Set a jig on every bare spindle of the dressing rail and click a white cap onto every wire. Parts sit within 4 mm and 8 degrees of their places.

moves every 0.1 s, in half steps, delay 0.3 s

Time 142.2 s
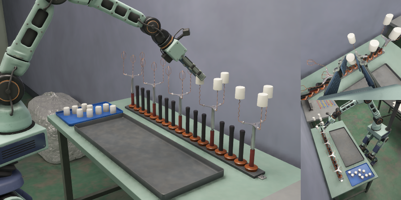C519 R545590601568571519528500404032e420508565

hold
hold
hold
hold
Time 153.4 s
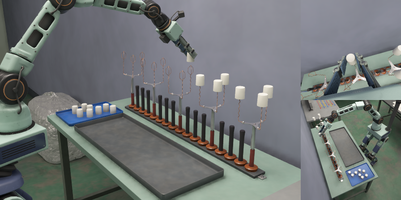C519 R541577647561570537553500415033e419516586

R500540500
R498542500
R500542498
R500536500
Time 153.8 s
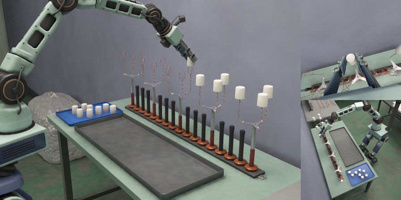C519 R542583647560571538553500415033e421517586

R498528500
R498522500
R496528499
R498530500
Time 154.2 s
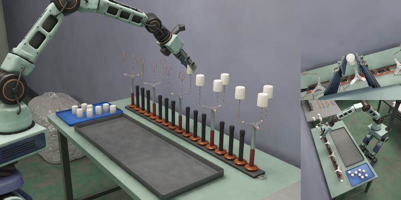C519 R542591647560570538553500415033e423518586

R496526499
R494514497
R494500497
R496492499
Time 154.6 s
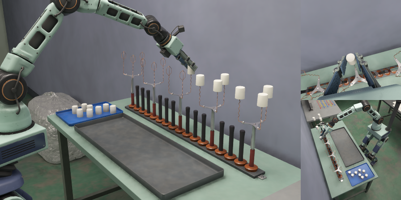C519 R542592647561569539553500415033e423518586

R500488500
R500488500
hold
hold
